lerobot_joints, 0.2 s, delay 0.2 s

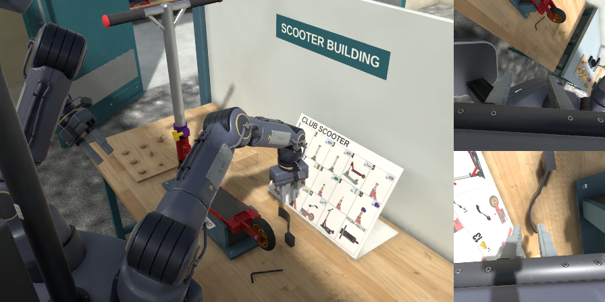R joints -9 81 -43 45 26 60 -61, 656 -233 821, 0 0 -100, -74 67 0, 24. L joints -52 45 -98 122 -123 -96 -68, 328 175 1080, 0 -71 -71, 0 -71 71, 54. Torso joints 580. Base. Camera -408 -602 1723, 74 40 -54, 45 -89 -5
{"right_j1.pos": -8.9, "right_j2.pos": 80.9, "right_j3.pos": -43.3, "right_j4.pos": 44.8, "right_j5.pos": 26.3, "right_j6.pos": 60.4, "right_j7.pos": -61.1, "right_grip.pos": 22, "left_j1.pos": -51.7, "left_j2.pos": 45.4, "left_j3.pos": -97.9, "left_j4.pos": 122.1, "left_j5.pos": -123.1, "left_j6.pos": -96.1, "left_j7.pos": -67.9, "left_grip.pos": 49, "t1.pos": 580.2, "forward.pos": 0.0, "left.pos": 0.0, "turn_left.pos": 0.0}

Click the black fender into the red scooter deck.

{"right_j1.pos": -7.3, "right_j2.pos": 85.3, "right_j3.pos": -44.5, "right_j4.pos": 41.9, "right_j5.pos": 28.8, "right_j6.pos": 59.0, "right_j7.pos": -61.4, "right_grip.pos": 22, "left_j1.pos": -51.7, "left_j2.pos": 45.4, "left_j3.pos": -97.9, "left_j4.pos": 122.1, "left_j5.pos": -123.1, "left_j6.pos": -96.1, "left_j7.pos": -67.8, "left_grip.pos": 49, "t1.pos": 580.0, "forward.pos": 0.0, "left.pos": 0.2, "turn_left.pos": 0.0}
